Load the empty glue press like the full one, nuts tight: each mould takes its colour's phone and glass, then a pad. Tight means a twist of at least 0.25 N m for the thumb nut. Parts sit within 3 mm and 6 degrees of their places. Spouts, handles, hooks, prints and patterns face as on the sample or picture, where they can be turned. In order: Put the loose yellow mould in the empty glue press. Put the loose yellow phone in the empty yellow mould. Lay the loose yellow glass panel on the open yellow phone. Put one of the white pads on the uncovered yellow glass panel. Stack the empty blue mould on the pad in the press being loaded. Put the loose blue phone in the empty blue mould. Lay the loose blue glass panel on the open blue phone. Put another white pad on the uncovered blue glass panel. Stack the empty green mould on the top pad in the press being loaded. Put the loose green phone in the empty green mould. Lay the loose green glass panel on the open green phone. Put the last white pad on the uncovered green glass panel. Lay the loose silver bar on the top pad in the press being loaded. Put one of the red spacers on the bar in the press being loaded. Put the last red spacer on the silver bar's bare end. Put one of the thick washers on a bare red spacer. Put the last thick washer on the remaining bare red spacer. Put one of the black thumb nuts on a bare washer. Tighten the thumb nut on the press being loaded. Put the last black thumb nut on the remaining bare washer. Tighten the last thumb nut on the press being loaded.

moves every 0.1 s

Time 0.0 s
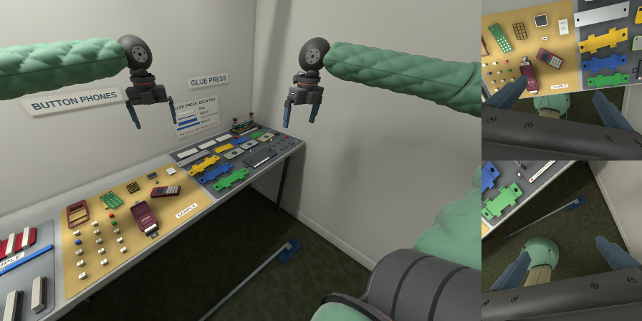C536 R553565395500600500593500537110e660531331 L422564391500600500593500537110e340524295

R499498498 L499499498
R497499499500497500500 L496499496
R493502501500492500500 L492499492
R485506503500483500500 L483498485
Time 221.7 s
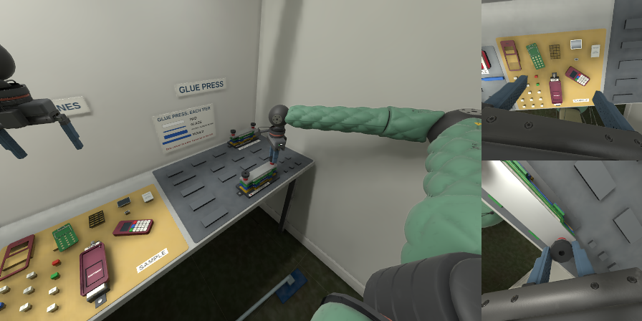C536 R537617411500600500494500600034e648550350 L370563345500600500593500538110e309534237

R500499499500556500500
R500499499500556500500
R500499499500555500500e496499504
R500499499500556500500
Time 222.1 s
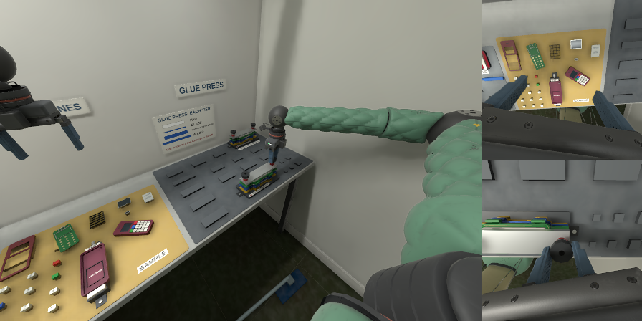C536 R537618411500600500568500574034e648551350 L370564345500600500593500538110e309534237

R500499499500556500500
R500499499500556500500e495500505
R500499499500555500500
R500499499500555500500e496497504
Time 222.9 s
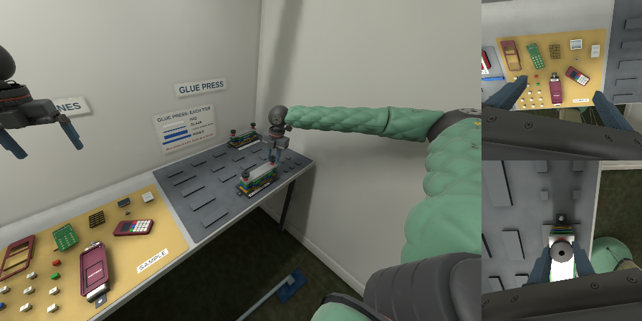C536 R537617411500600500571500430034e648550350 L370564345500600500593500537110e309534237

R500499499500556500500e496496504
R500499499500556500500
R500499499500555500500
R500499499500538500500
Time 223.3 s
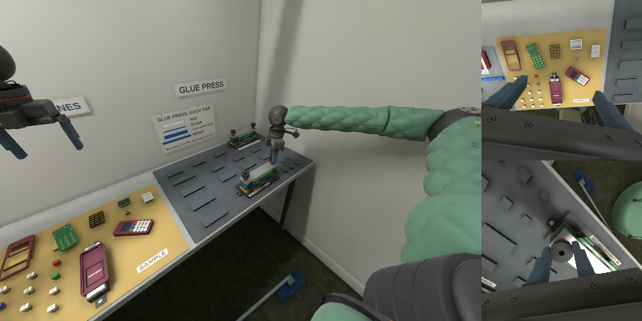C536 R537617411500600500500500400034e648549350 L370564345500600500593500538110e309534237

R500499499500517500500
hold
hold
R500499499500478500510e496498504
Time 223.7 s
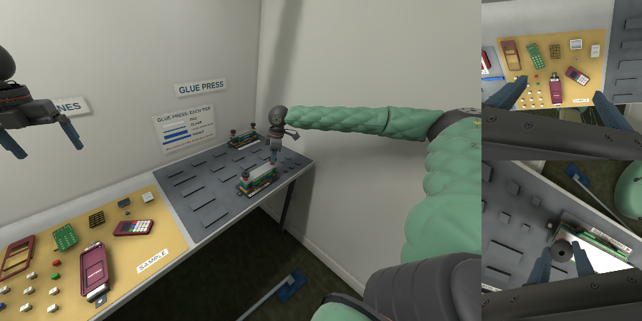C536 R537617411500600500485500401034e648550351 L370564345500600500593500537110e309534237

R500499499500455500500
R500499499500445500500
R500498499500443500500e495500505
R500498499500445500500
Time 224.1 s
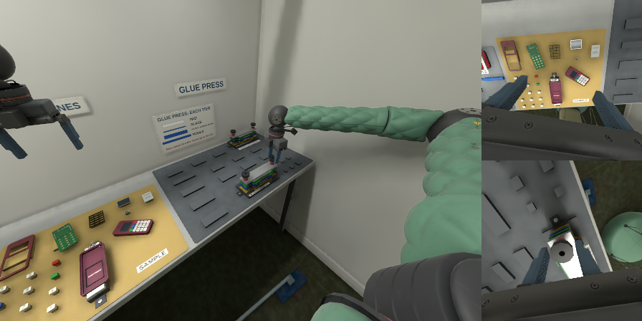C536 R537618411500600500552500415044e648550350 L370564345500600500593500537110e309534237

R500498498500444500500
R500499498500444500500e496500504
R500498499500443500500
R500498499500444500500
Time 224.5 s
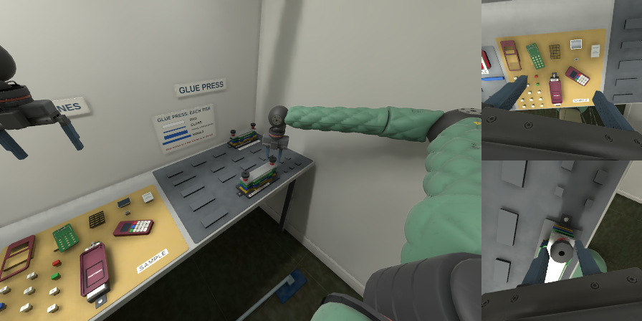C536 R537618411500600500598500480044e648550350 L370564345500600500593500538110e309534237

R500499499500445500500e496499504
R500498499500445500500
R500497499500444500500
R500498499500444500500e495502505
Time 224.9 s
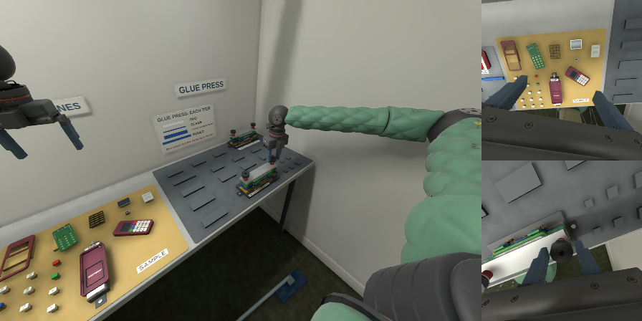C536 R537617411500600500583500556044e648550350 L370564345500600500593500538110e309534237

R500499499500444500500
R499499499500444500500e495499505
R499499498500444500500
R500498499500445500500
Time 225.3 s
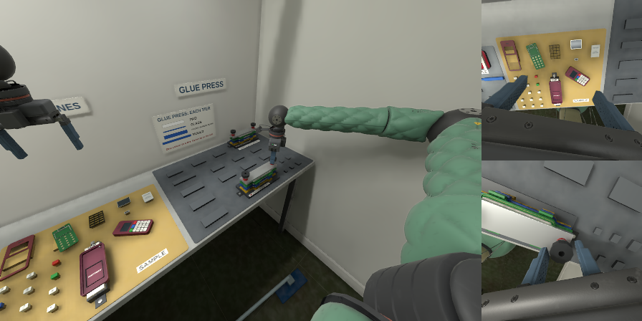C536 R537617411500600500517500599044e648550350 L370563345500600500593500538110e309534237

R500498499500445500500e495500505
R500498499501444500500
R500498499501444500500e494497505
R500499498500443500500
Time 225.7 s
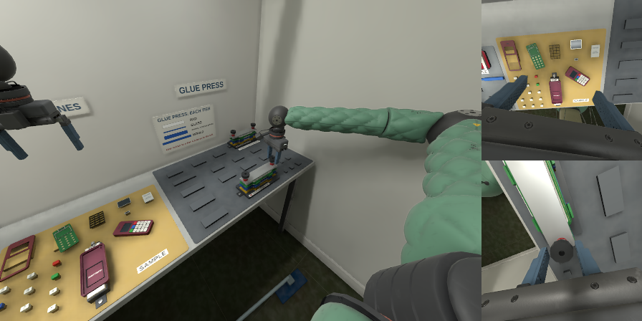C536 R537618411500600500441500581044e648550350 L370564345500600500593500538110e309534237

R499498499500445500500
R500498499500444500500e495501505
R500498499500445500500
R500498499500444500500
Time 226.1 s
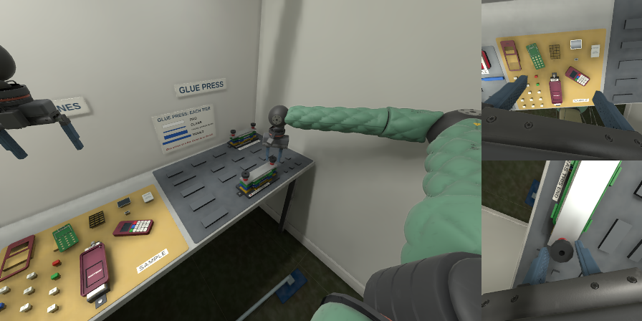C536 R537618411500600500401500515044e648551350 L370564345500600500593500537110e309534237

R500499498500444500500e496499504
R500498499500443500500
R499498499500443500500
R499499499500464500484
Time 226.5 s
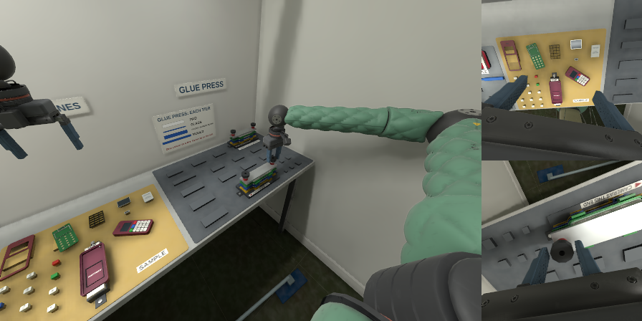C536 R537617411500600500421500438044e648551351 L370563345500600500593500538110e309534237

R500499499500507500500e496498504
R500498499500540500500
R500498499501554500500
R500498499501556500500e496499504
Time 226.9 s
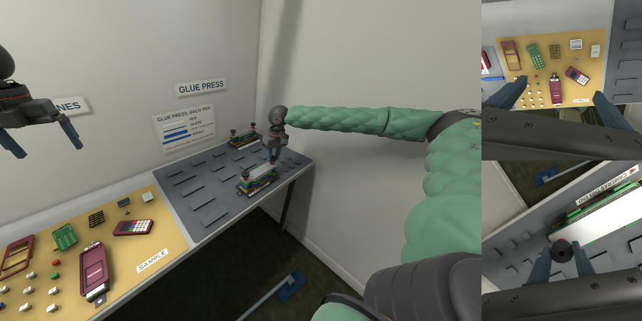C536 R537617411500600500405500470035e648550350 L370563345500600500593500538110e309534237

R500498499500557500493
R500498499500556500504
R500498499500555500500e496498504
R500498499500556500500
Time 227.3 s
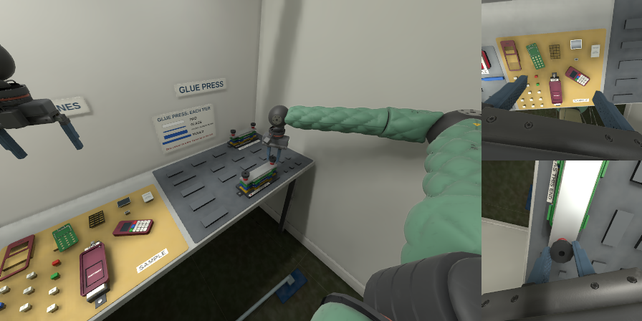C536 R537617411500600500413500549035e648550350 L370563345500600500593500538110e309534237

R500498499500556500500
R500498499500556500500e495501505
R500498499500556500500
R500498499500555500500e496498504
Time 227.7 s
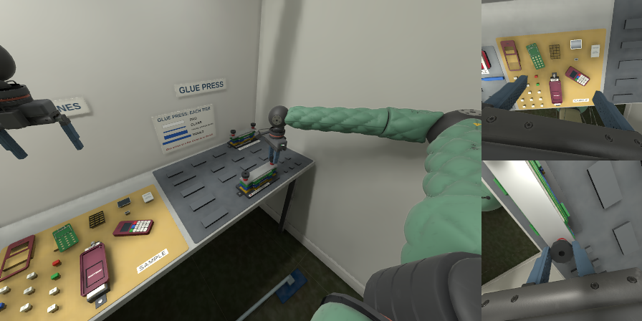C536 R537618411500600500475500597035e648551350 L370564345500600500593500537110e309534237

R500498499500555500500
R500498499500556500500
R500498499500556500500e496498504
R500498499500556500500
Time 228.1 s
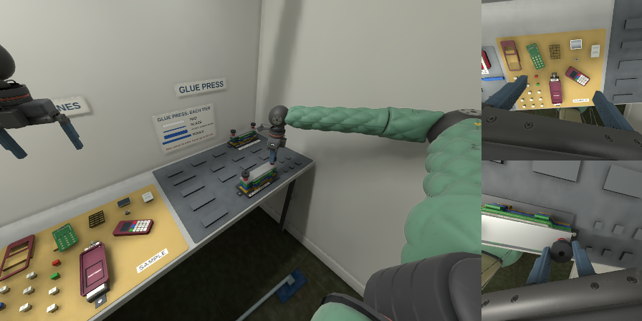C536 R537617411500600500552500586035e648550350 L370563345500600500593500537110e309534237

R500498499500556500500
R500498499500557500500e495500505
R500498499500555500500
R500498499500556500500e496497504
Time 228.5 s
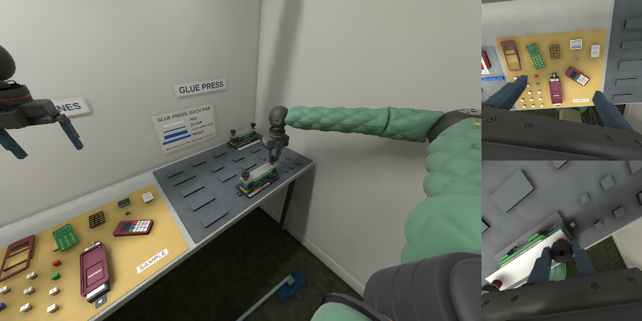C536 R537618411500600500598500522035e648550350 L370564345500600500593500537110e309534237

R500498499500555500500
R500498499500556500500
R500498499500556500500e495499505
R500498499500556500500
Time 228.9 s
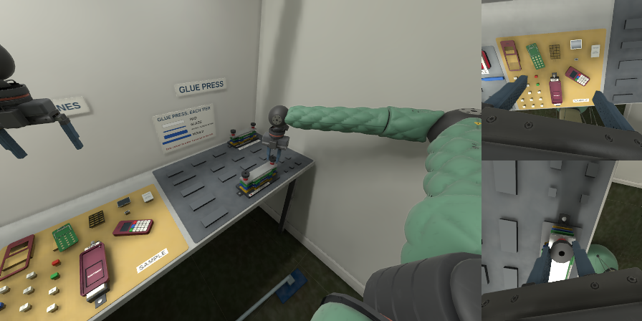C536 R537618411500600500584500446035e648550350 L370563345500600500593500537110e309534237

R500498499500557500500
R500498499500556500500e496498504
R500498499500556500500
R500498499500555500500
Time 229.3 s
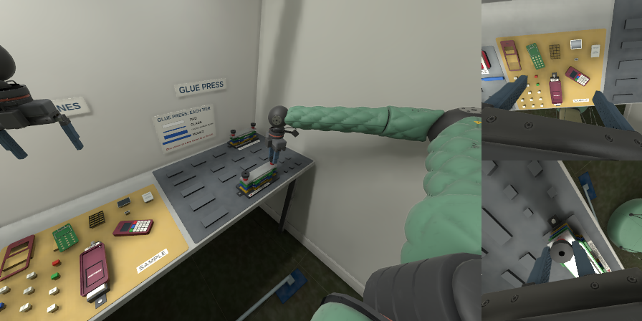C536 R537618411500600500518500402035e648549350 L370563345500600500593500538110e309534237

R500498499500537500500
R500498499500517500500
hold
hold
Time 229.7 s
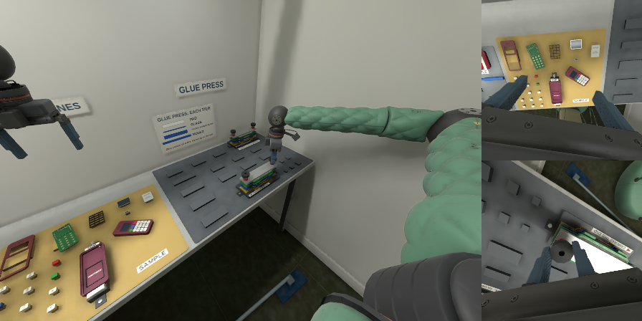C536 R537618411500600500485500401035e648550350 L370563345500600500593500537110e309534237

R500498499500478500510e496496504
R500498499500456500509
R500498499500445500500
R500498499500443500500e495501505
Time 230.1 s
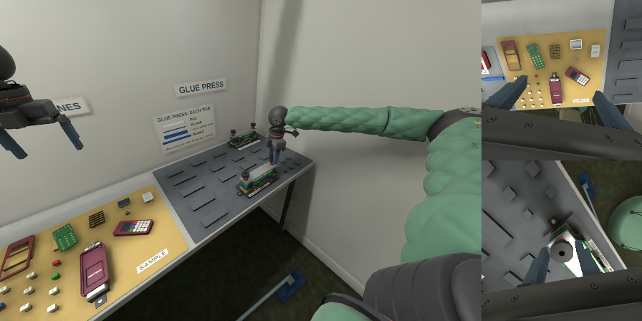C536 R537618411500600500535500406044e648550350 L370564345500600500593500538110e309534237

R500498499500444500500
R500498498500443500500
R500499498500445500500e496501504
R500498499500445500500
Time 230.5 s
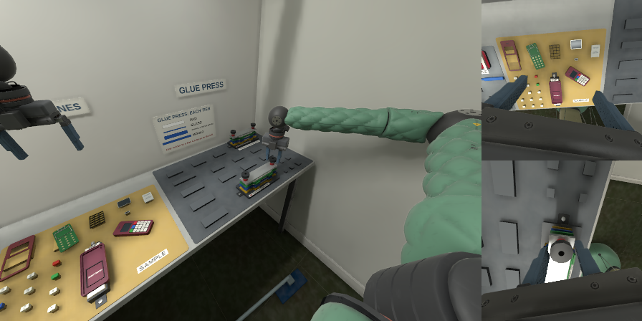C536 R537618411500600500592500460044e648550350 L370564345500600500593500538110e309534237

R500498499500445500500e496498504
R500499499500445500500
R500498499500444500500
R500498499500444500500e495501505
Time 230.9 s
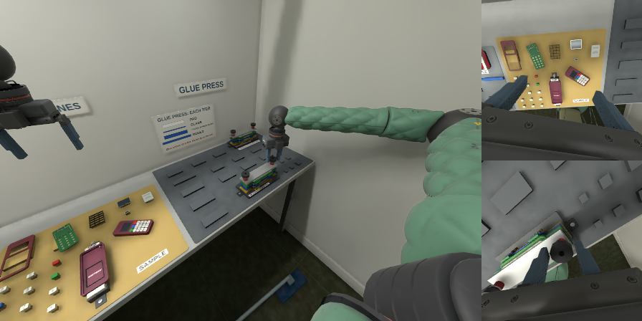C536 R537618411500600500592500538044e648550350 L370564345500600500593500537110e309534237

R500498499500445500500
R499498499500444500500e495498505
R500499498500444500500
R500498499501444500500
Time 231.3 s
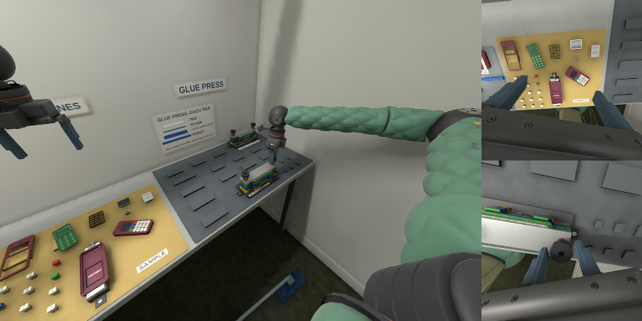C536 R537618411500600499537501593044e648550350 L370563345500600500593500538110e309534237

R500498499501444500500e496500504
R499498499500445500500
R499498499500444500500
R500499499500443500500e495500505
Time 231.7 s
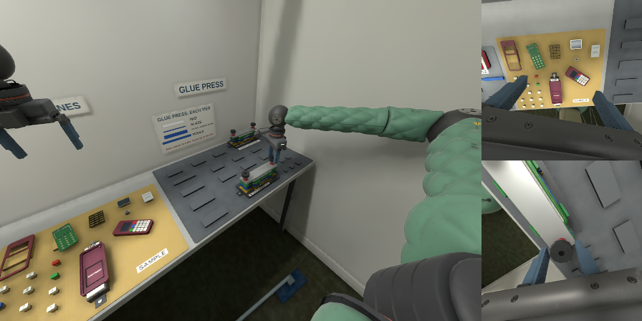C536 R537617411500600500458500591044e648550350 L370563345500600500593500538110e309534237

R500499499500445500500
R500498499501444500500
R500499498501444500500e496501504
R500498498500444500500
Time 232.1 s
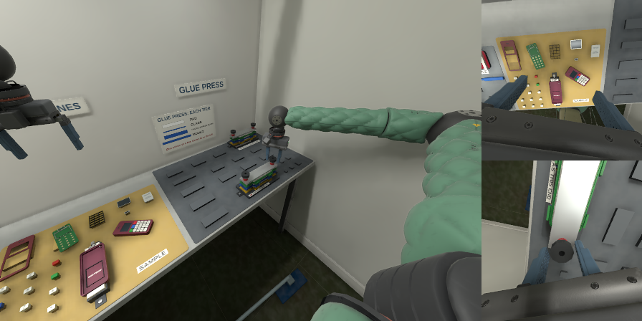C536 R537618411500600500406500533044e648551350 L370564345500600500593500538110e309534237

R500498499500445500500
R500498499500445500500e496499504
R500498499500444500500
R499498499500443500500
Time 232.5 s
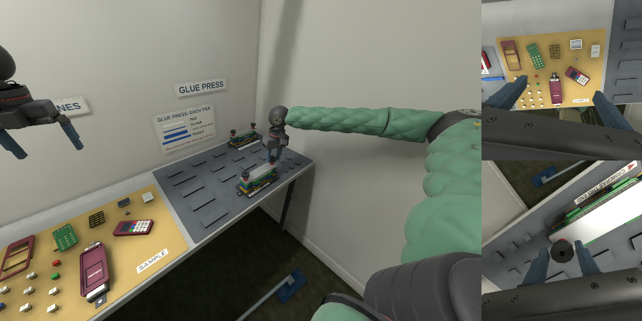C536 R537618411500600500410500456044e648551350 L370564345500600500593500538110e309534237

R499499499500465500484
R500499499500507500500e496497504
R500498499500542500500
R500498499500555500500
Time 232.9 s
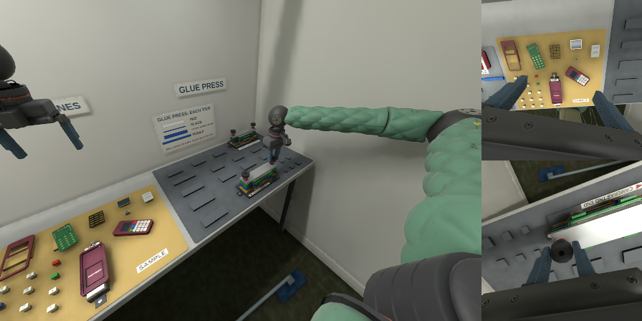C536 R537618411500600500412500453035e648550350 L370563345500600500593500538110e309534237

R500498499500558500500e495500505
R500498499500558500500
R500498499500557500500
R500498499500558500500e496500504
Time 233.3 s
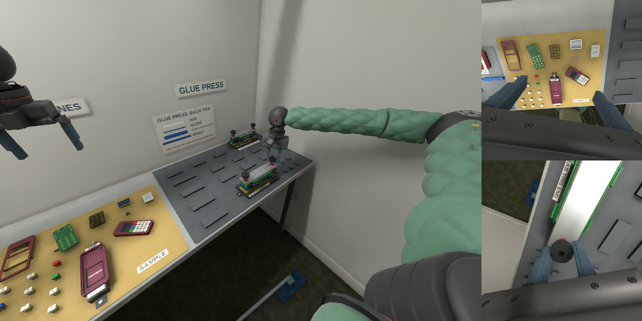C536 R537618411500600500406500534035e648552350 L370564345500600500593500538110e309534237

R500498499500558500500
R500498499500558500500e494496505
R500498499500557500500
R500498499500557500500
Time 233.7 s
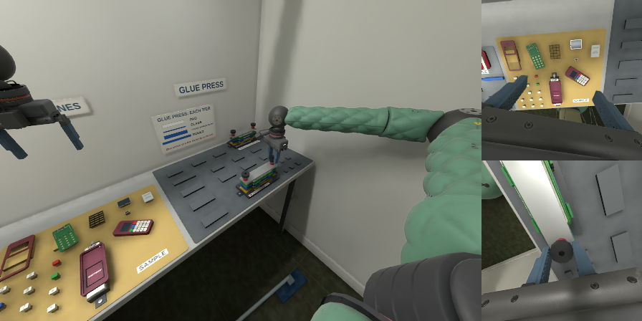C536 R537618411500600500461500592035e648550350 L370564345500600500593500537110e309534237

R500498499500558500500
R500498499500559500500e496498504
R500498499500558500500
R500498499500558500500
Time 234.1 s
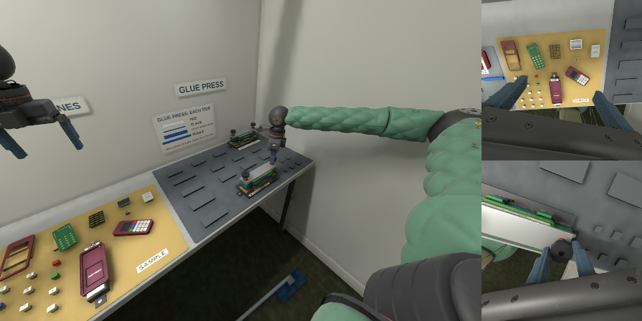C536 R537618411500600500542500591035e648550350 L370563345500600500593500538110e309534237

R500498499500558500500e495500505
R500498499500559500500
R500498499500557500500e493497506
R500498499500557500500
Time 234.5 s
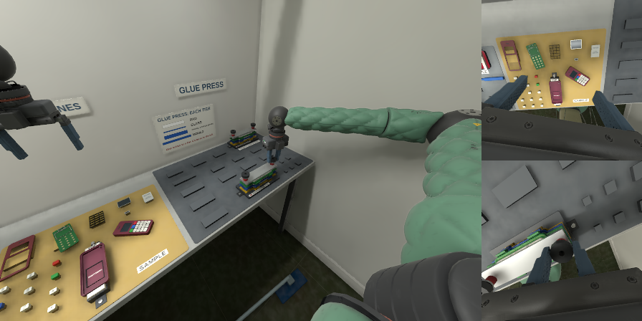C536 R537618411500600500595500530035e648550350 L370564345500600500593500538110e309534237

R500498499500557500500
R500498499500557500500e495500505
R500498499500558500500
R500498499500559500500e496497504
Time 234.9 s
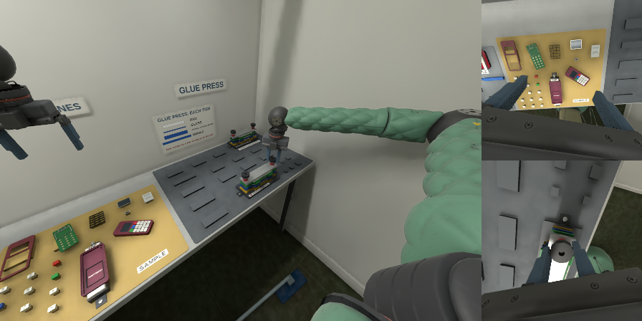C536 R537619411500600500587500451035e648551350 L370564345500600500593500537110e309534237

R500498499500558500500
R500498499500558500500
R500498499500549500500e495500505
R500498499500529500500
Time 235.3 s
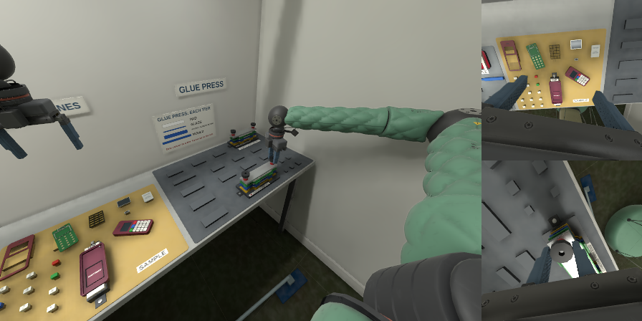C536 R537618411500600500529500404035e648550350 L370563345500600500593500537110e309534237

hold
hold
hold
R500498499500503500513
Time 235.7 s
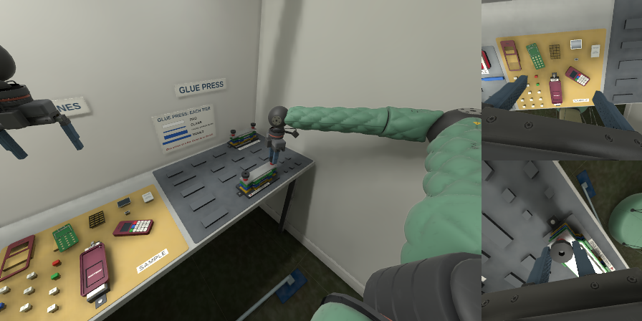C536 R537618411500600500522500402035e648550350 L370564345500600500593500538110e309534237

hold
hold
R500498499
R500495499
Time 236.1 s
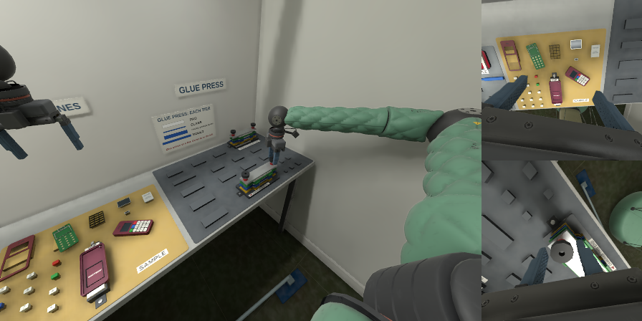C536 R537618411500600500520500402048e648550350 L370564345500600500593500538110e309534237

R500489499
R501479498
R502469496
R508464490500500500522e505490494
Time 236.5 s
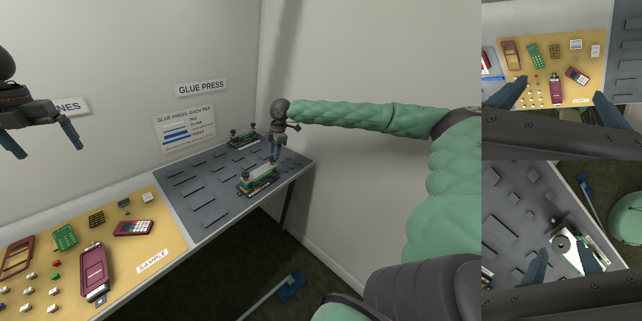C536 R538609410500600500520500402048e649548349 L370564345500600500593500537110e309534237

R518465481
R525470476
R526476475
R521482479
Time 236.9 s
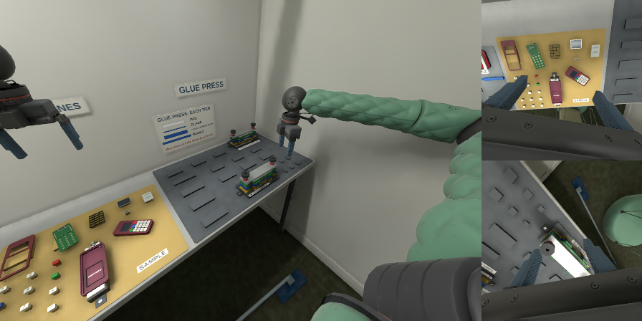C536 R547598401500600500520500402070e657548340 L370563345500600500593500537110e309534237

R514488486
R507493492
hold
R500498498
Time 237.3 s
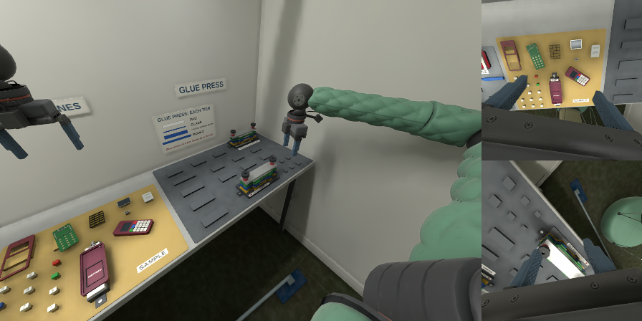C536 R550596398500600500520500402070e660549336 L369564346500600500593500537110e309534237

hold
hold
hold
hold
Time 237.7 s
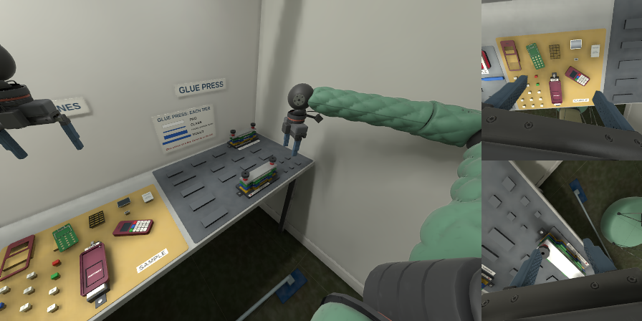C536 R550595398500600500520500402070e660549336 L370563345500600500593500537110e309534237

hold
hold
hold
hold
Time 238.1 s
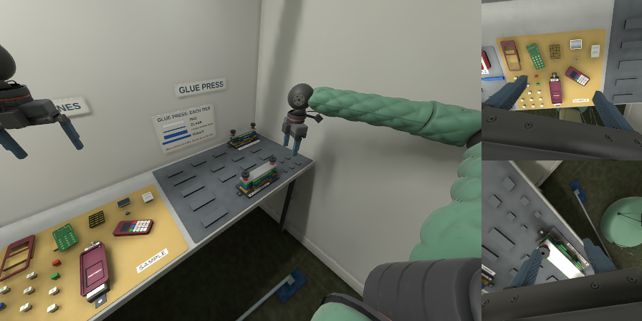C536 R550595398500600500520500402070e660549336 L370563345500600500593500538110e309534237

done
